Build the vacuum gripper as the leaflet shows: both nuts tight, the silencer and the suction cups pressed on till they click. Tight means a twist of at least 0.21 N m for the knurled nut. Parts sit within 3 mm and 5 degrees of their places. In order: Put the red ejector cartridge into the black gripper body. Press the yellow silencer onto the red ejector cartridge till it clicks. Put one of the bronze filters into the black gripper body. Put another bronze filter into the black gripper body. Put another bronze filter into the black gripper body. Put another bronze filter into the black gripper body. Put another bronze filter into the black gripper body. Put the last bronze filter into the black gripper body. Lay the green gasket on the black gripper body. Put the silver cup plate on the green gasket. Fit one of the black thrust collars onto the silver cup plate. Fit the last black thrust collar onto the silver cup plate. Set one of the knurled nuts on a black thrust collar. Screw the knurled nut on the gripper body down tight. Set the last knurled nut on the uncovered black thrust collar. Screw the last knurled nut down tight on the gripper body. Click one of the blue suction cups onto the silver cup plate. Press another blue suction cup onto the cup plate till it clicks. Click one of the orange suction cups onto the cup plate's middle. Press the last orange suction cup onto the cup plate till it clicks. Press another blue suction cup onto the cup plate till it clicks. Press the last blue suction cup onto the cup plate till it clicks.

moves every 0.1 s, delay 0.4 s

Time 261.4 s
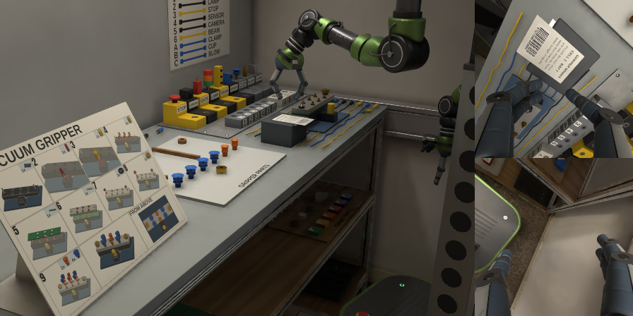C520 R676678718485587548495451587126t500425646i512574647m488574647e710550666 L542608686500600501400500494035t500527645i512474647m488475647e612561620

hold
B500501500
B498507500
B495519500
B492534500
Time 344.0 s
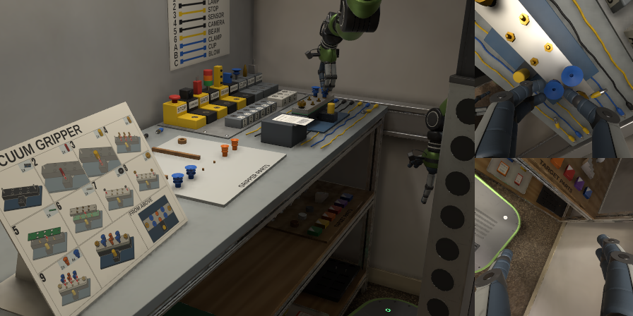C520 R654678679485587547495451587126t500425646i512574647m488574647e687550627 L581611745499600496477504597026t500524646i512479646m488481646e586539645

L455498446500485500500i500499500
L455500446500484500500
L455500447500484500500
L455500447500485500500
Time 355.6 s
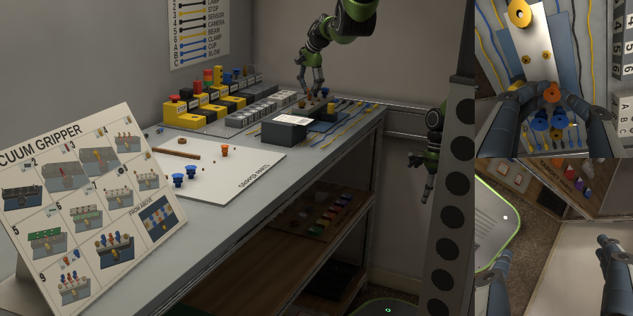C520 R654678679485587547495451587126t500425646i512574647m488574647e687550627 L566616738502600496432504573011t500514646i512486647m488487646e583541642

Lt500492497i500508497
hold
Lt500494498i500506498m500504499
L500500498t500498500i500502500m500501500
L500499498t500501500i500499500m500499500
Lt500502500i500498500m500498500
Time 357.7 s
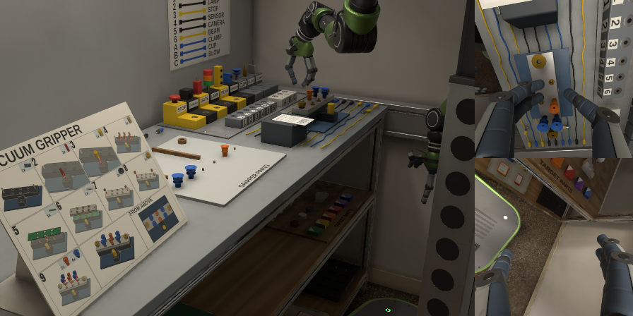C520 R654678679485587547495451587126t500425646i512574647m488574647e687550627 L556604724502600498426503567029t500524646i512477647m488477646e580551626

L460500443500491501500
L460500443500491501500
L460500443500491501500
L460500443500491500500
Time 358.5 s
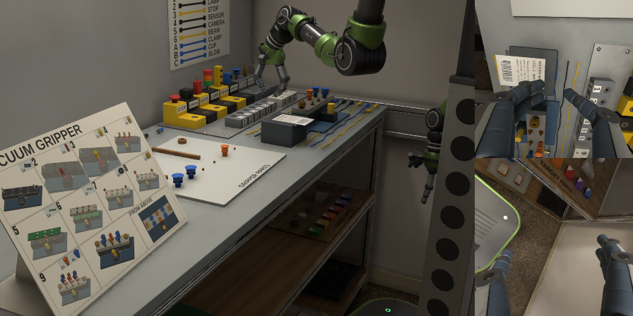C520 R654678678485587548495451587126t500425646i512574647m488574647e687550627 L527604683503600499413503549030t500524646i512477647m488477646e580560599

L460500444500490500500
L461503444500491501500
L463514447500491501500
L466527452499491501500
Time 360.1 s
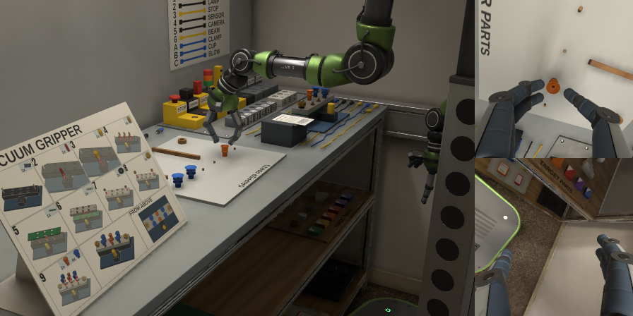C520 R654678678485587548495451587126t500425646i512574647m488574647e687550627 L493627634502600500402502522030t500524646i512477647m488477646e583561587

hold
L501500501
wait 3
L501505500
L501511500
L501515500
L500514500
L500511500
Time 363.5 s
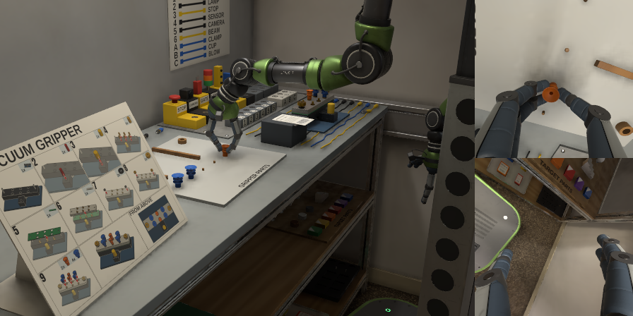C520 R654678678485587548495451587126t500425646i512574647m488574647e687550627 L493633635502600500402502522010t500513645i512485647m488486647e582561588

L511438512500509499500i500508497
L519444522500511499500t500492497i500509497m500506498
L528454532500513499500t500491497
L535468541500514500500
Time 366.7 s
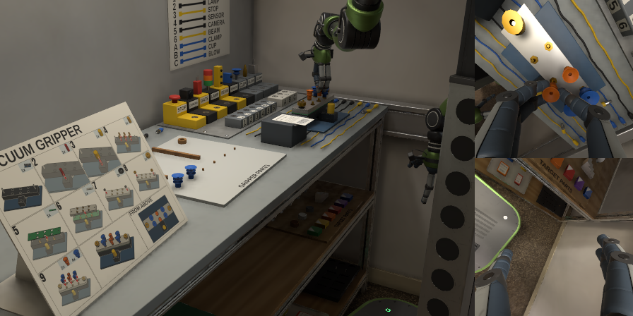C520 R654678679485587547495451587126t500425646i512574647m488574647e687550627 L574612733501600497473503596009t500512646i512485647m488487646e584548632

hold
hold
hold
L499499498
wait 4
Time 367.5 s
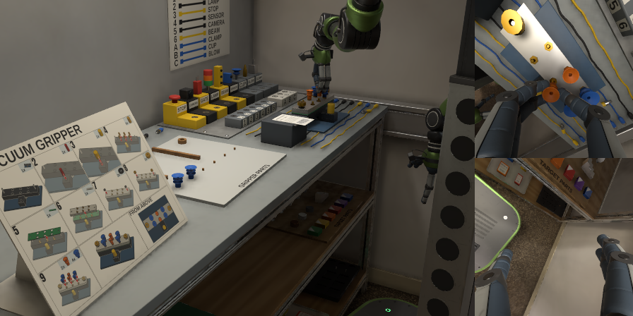C520 R654678679485587547495451587126t500425646i512574647m488574647e687550627 L574612733501600498473502596009t500512646i512485647m488487646e584548631

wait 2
L500500499499500500500
L500501500498500501500
L500502500
L501503500499500501500
L500505499499500501500
L500505499
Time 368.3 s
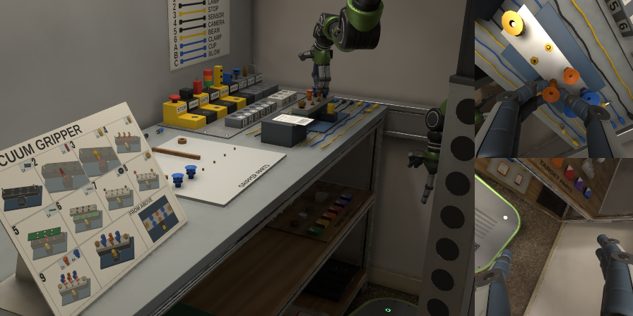C520 R654678679485587547495451587126t500425646i512574647m488574647e687550627 L574612733501600497473503596009t500512646i512485647m488487646e584548631

L500506499
L500506499
L501507499
L500506499
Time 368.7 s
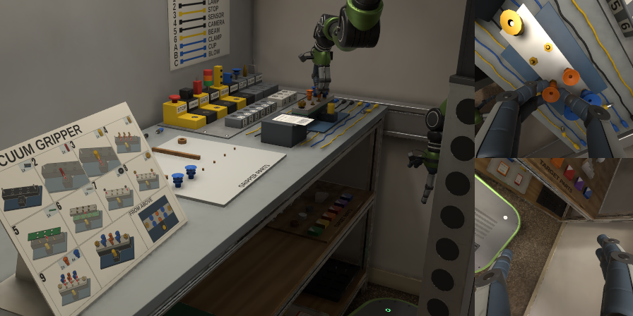C520 R654678679485587547495451587126t500425646i512574647m488574647e687550627 L574614734500600496473504596009t500512646i512485647m488487646e584548633

L500505499
hold
L500503498
hold
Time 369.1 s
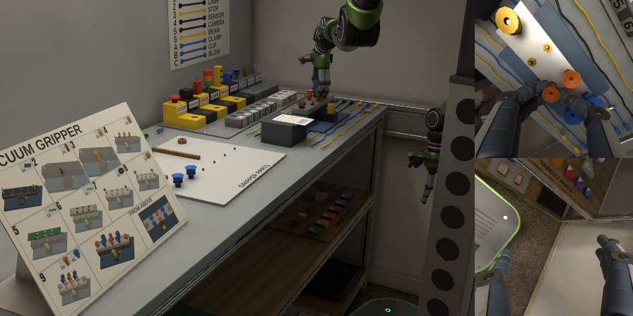C520 R654678679485587547495451587126t500425646i512574647m488574647e687550627 L574616734499600495473504596009t500512646i512485647m488487646e584547634

hold
L500501498t500496499i500505499m500503499
L500500498t500501500i500501500m500500501
Lt500502500i500498500m500498500
L500500498t500503500i500497500m500497500
Lt500503500i500496500m500496500
L500497498t500507500i500495500m500494500
L500486499t500505500i500497500
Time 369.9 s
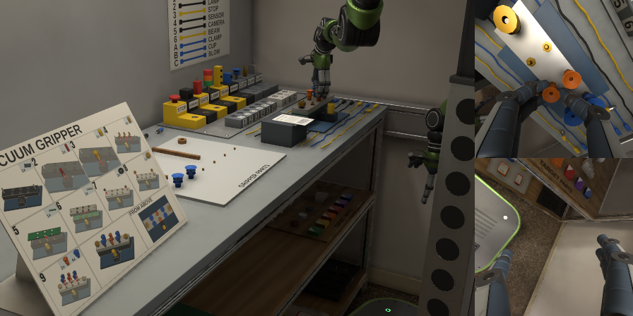C520 R654678679485587548495451587126t500425646i512574647m488574647e687550627 L574616734499600496473504596011t500514646i512484647m488486647e584547634

L499474496500499500500i500499500m500497500
L490467485500495500500t500508500i500495500m500493500
L479468470500489500500i500495500
L468476456500485500500
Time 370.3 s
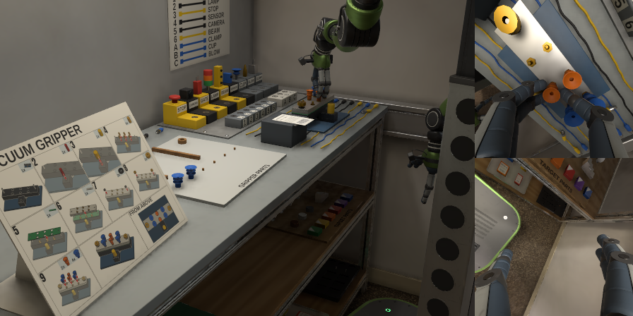C520 R654678679485587547495451587126t500425646i512574647m488574647e687550627 L574616734499600495473504596020t500518646i512480647m488482647e584547634

L462486447500483499500
L459494443500482499500
L458498442499482500500
L458499442499482500500
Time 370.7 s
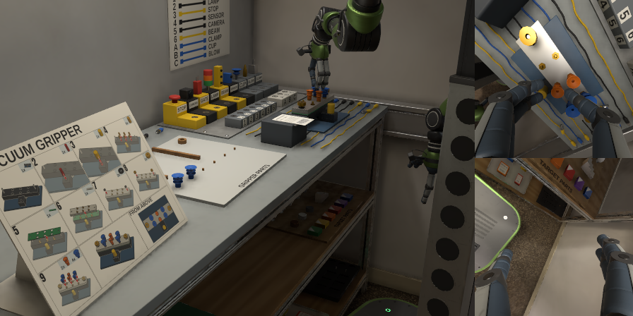C520 R654678679485587547495451587126t500425646i512574647m488574647e687550627 L570606728500600496466504594033t500526646i512476647m488475647e583550629

L458499442499482500500
L459500442499482500500
L459500442499482500500
L459500442499482500500
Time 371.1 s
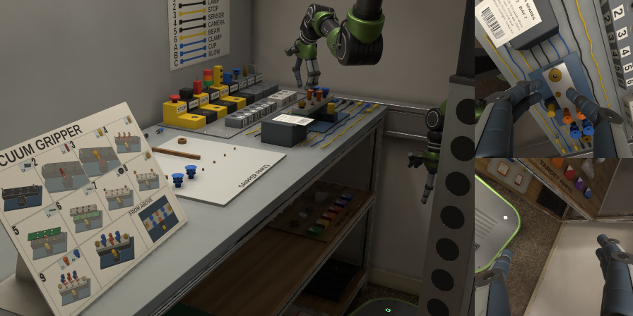C520 R654678678485587547495451587126t500425646i512574647m488574647e687550627 L557604710502600496448504585036t500528646i512474647m488474647e581556614

L458500442500482500500
L459500443500482500500
L459500443499482500500
L459500443499482501500
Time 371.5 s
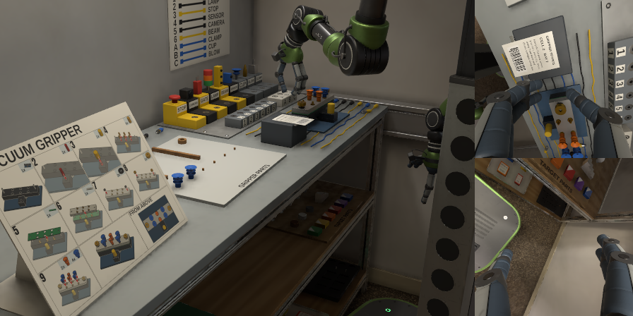C520 R654678678485587547495451587126t500425646i512574647m488574647e687550627 L543604690503600496432505573036t500528646i512474647m488474647e582559601

L459500443499482501500
L459500443499483501500
L459500443499483500500
L459500443499482500500
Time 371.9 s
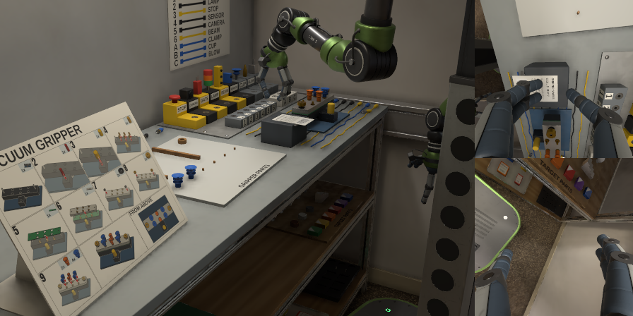C520 R654678678485587548495451587126t500425646i512574647m488574647e687550627 L529604671505600497418505557036t500528646i512474647m488474647e584561590

L459500443499482500500
L458500443500482501500
L458499443500482501500
L458499443500482501500
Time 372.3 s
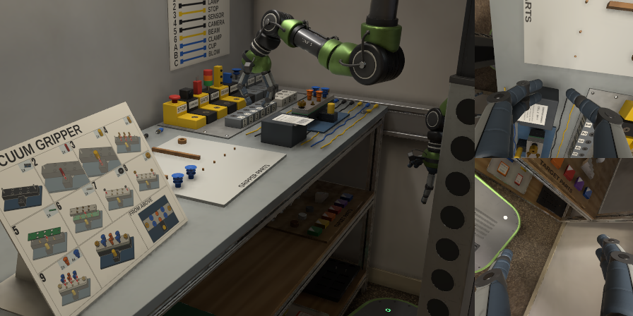C520 R654678678485587548495451587126t500425646i512574647m488574647e687550627 L515604652505600498408506539036t500528646i512474647m488474647e587561585

L459499443499482500500
L458500443499483500500
L458500443499483500500
L458501443499482500500
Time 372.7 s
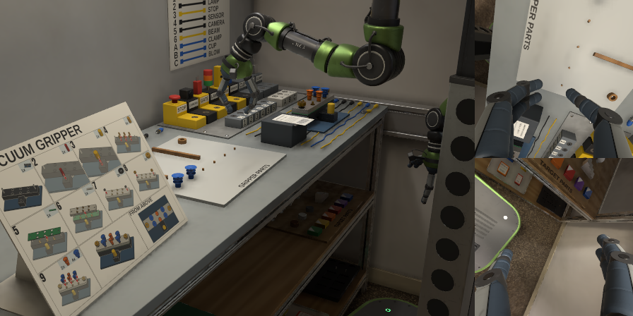C520 R654678678485587548495451587126t500425646i512574647m488574647e687550627 L502604633506600500402506519036t500528646i512474647m488474647e588561584

L459503444499482500500
L461513447499482500500
L465526451499483501500
L472542462499488501500
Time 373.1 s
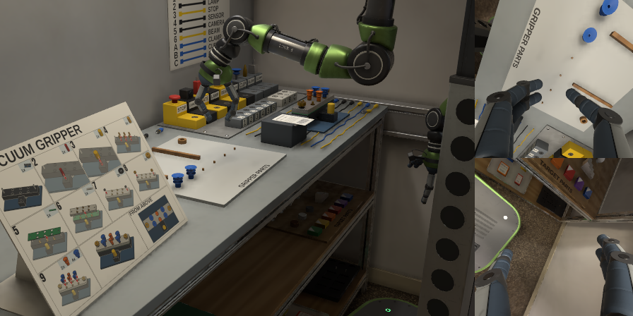C520 R654678678485587548495451587126t500425646i512574647m488574647e687550627 L488604614506600501400506499036t500528646i512474647m488474647e584561586

L481553474499493501500
L490551486
L496541494500499501500
L499525499
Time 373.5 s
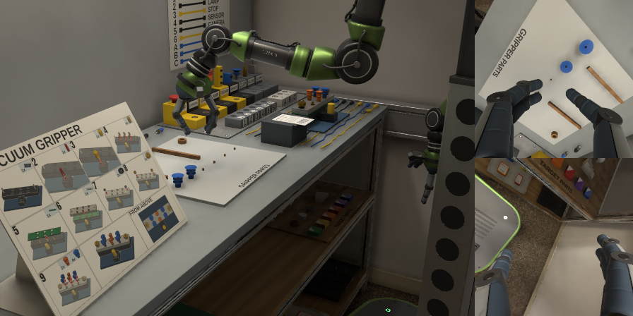C520 R654678678485587548495451587126t500425646i512574647m488574647e687550627 L476609596507600502403507478036t500528646i512474647m488474647e575560587

L500512500
hold
hold
hold
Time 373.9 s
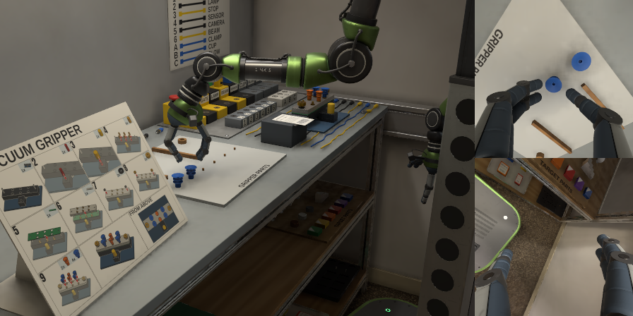C520 R654678678485587548495451587126t500425646i512574647m488574647e687550627 L472625591507600502404507474036t500528646i512474647m488474647e571560586

hold
hold
hold
hold
L502499502
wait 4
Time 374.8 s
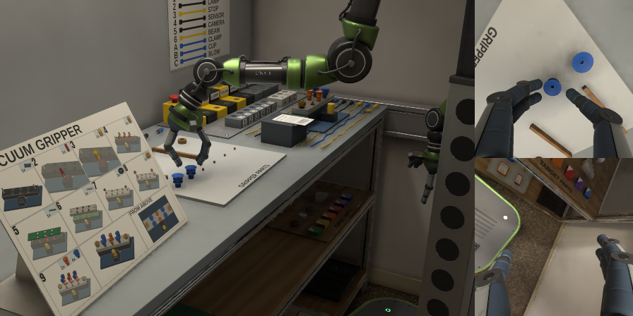C520 R654678678485587548495451587126t500425646i512574647m488574647e687550627 L472627591506600502404506474036t500528646i512474647m488474647e571560586

L501506500
L502511501
L502514501
L502513501
L501510500
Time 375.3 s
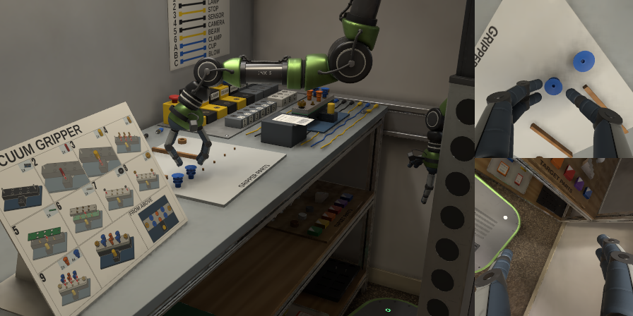C520 R654678678485587548495451587126t500425646i512574647m488574647e687550627 L472627591506600502404506474036t500528646i512474647m488474647e571560586

L501507500
L500504500
hold
hold
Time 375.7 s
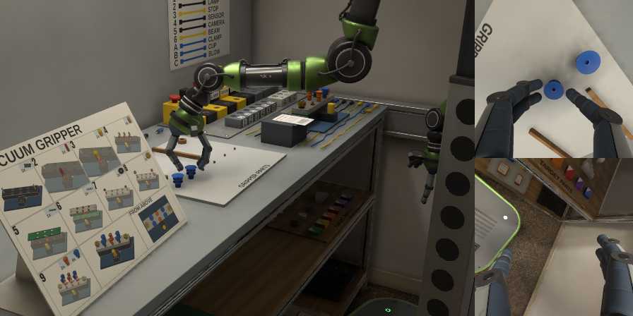C520 R654678678485587548495451587126t500425646i512574647m488574647e687550627 L472631591506600502404506474036t500528646i512474647m488474647e570560586

Lt500495500i500505500m500504500
L501499500t500494500i500506500m500505500
Lt500494500m500505500
Lt500494500i500506500m500505500
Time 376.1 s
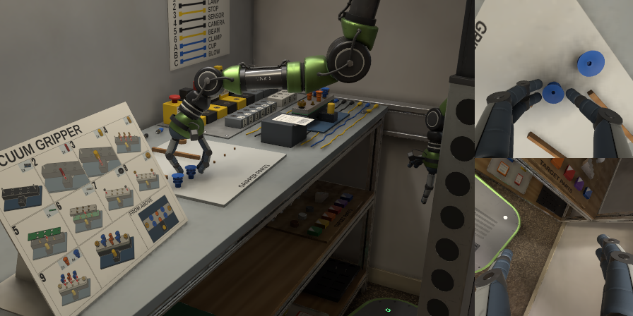C520 R654678678485587548495451587126t500425646i512574647m488574647e687550627 L472633591506600502404506474036t500528646i512474647m488474647e570559586

Lt500494500i500506500m500505500
Lt500494500i500506500m500505500
Lt500499500i500501500m500505500
Lm500505500
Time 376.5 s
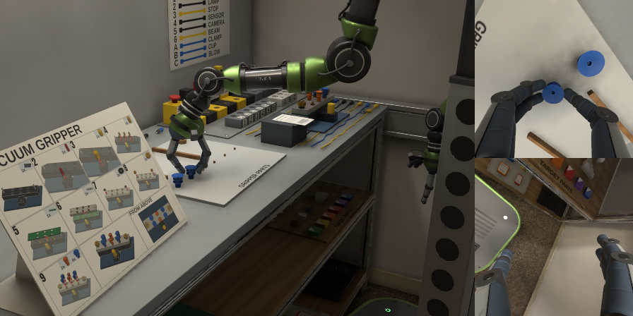C520 R654678678485587548495451587126t500425646i512574647m488574647e687550627 L472633591506600502404506474027t500522646i512479647m488478647e570559586

Lm500502500
Lt500493498i500505498m500501499
Lt500489497i500507498m500503499
Lt500490497
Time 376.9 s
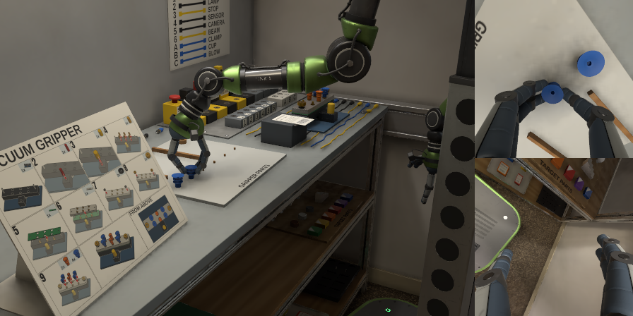C520 R654678678485587548495451587126t500425646i512574647m488574647e687550627 L472633591506600502404506474019t500519647i512482648m488483647e570559586

Lt500492497i500507498m500505498
Li500508498
hold
L501492500
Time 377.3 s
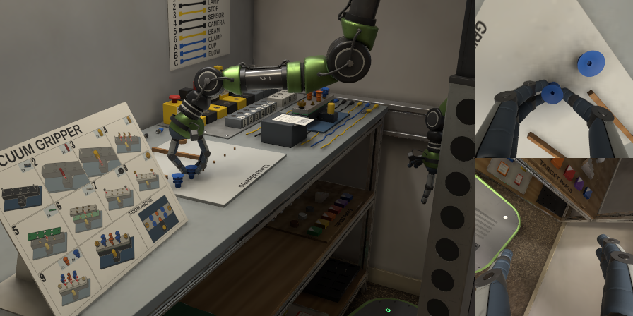C520 R654678678485587548495451587126t500425646i512574647m488574647e687550627 L472633591506600502404506474017t500517646i512483647m488483647e570559586

L501480500
L501463501
L502447502500501500500t500492497i500508497m500505498
L506438508500502500500
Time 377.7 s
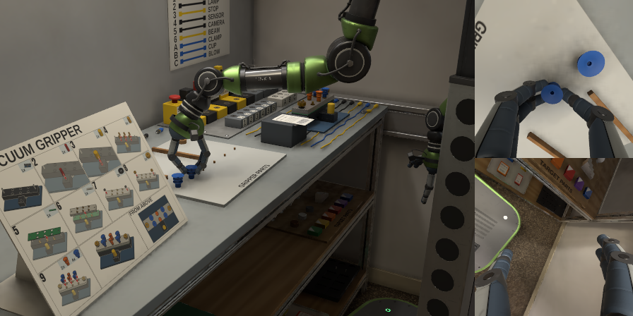C520 R654678678485587548495451587126t500425646i512574647m488574647e687550627 L472633591506600502404506474016t500517646i512483647m488484646e570559586

L512436516500503500500t500491497i500509497m500506498
L520443528500503500500t500490497
L528455539500503499500
L534470549500503499500i500509497
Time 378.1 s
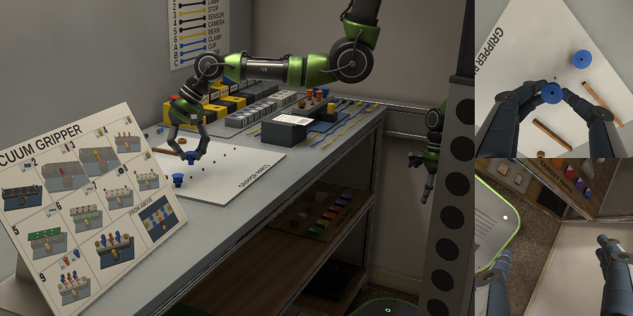C520 R654678678485587548495451587126t500425646i512574647m488574647e687550627 L472621592506600502403506475016t500517646i512483647m488484646e572560586

L538484555500503499500
L539493558500503499500
L540498559500503499500
L540499559500503500500
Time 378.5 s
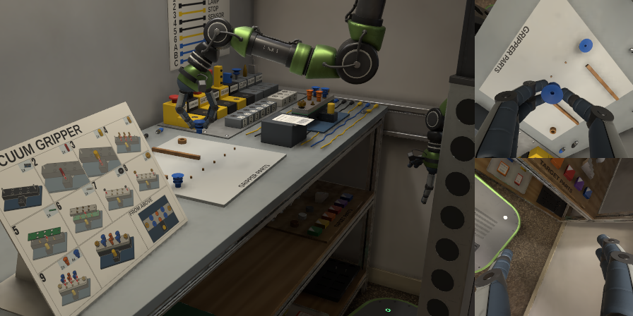C520 R654678678485587548495451587126t500425646i512574647m488574647e687550627 L479603601505600501403506478016t500517646i512483647m488484646e575560587

L540500559501503500500
L540500559501503500500
L540499559501503499500
L540500559501503499500
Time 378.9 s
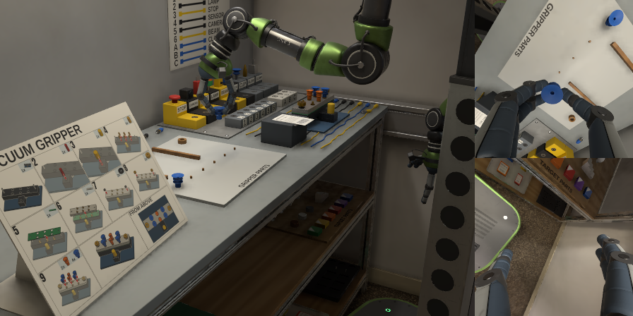C520 R654678678485587548495451587126t500425646i512574647m488574647e687550627 L491600621506600501402506481016t500517646i512483647m488484646e581561587

L540499559501503499500
L540500559
L540500559500503499500
L540499559500503499500
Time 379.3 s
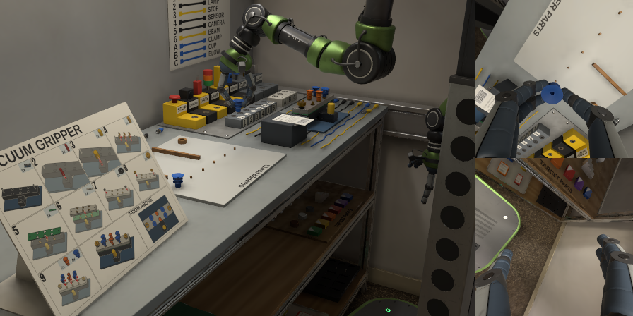C520 R654678678485587548495451587126t500425646i512574647m488574647e687550627 L502600638505600501401505484016t500517646i512483647m488484646e583561588

L540499559500503500500
L540499559501503500500
L540499559501503500500
L540499558501503499500
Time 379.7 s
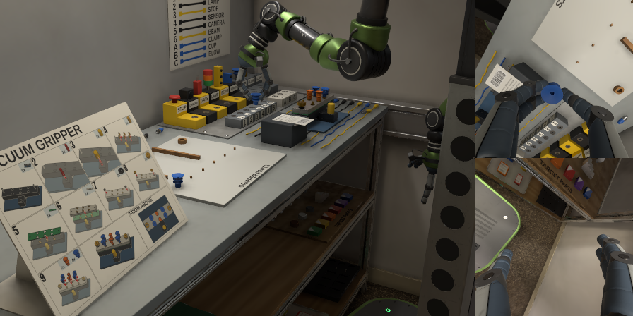C520 R654678678485587548495451587126t500425646i512574647m488574647e687550627 L517600661506600500401506488016t500517646i512483647m488484646e581560593

L540499558501503499500
L540499558501503499500
L540499559501503500500
L540500559501503500500
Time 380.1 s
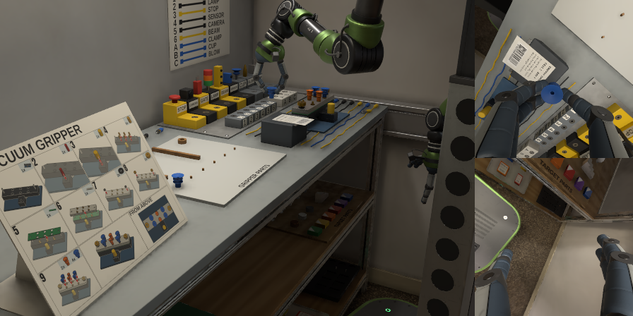C520 R654678678485587548495451587126t500425646i512574647m488574647e687550627 L530600681505600500401505491016t500517646i512483647m488484646e578559603

L540501558500503500500
L539507556
L536517552501502499500
L529526541
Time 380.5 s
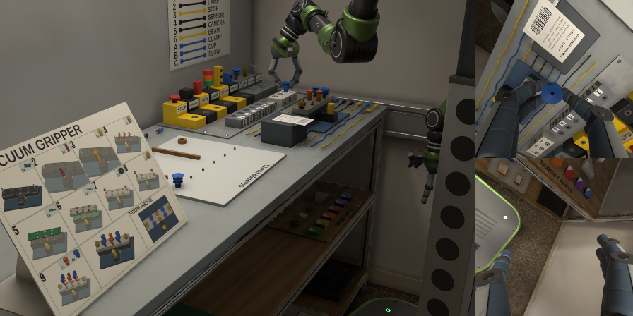C520 R654678678485587548495451587126t500425646i512574647m488574647e687550627 L543600701506600500400506495016t500517646i512483647m488484646e578555617

L519531526
L510526512
hold
hold
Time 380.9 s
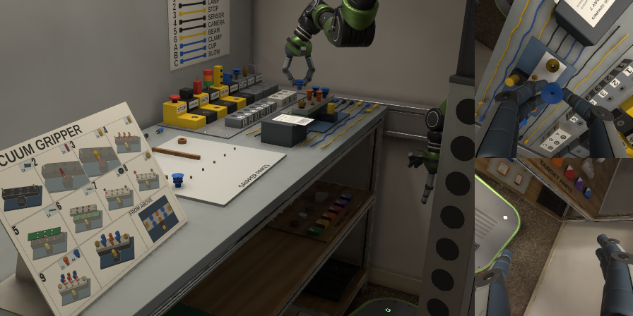C520 R654678679485587547495451587126t500425646i512574647m488574647e687550627 L554603718506600500400506497016t500517646i512483647m488484646e580547633

L500501498
hold
hold
hold
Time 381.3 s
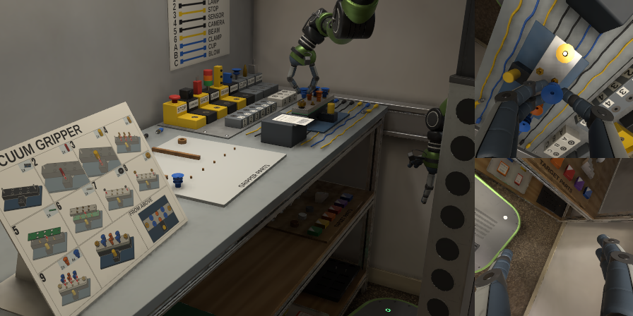C520 R654678679485587547495451587126t500425646i512574647m488574647e687550627 L559612725506600500400506498016t500517646i512483647m488484646e581543640

hold
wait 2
L499499497
hold
hold
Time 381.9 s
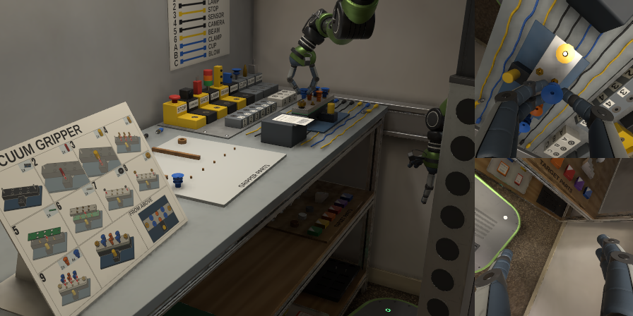C520 R654678679485587547495451587126t500425646i512574647m488574647e687550627 L559612725507600501400507498016t500517646i512483647m488484646e581543640

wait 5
L500499499499500501500
L501500500498500501500
L501501501497500501500
L501503500
L500504500
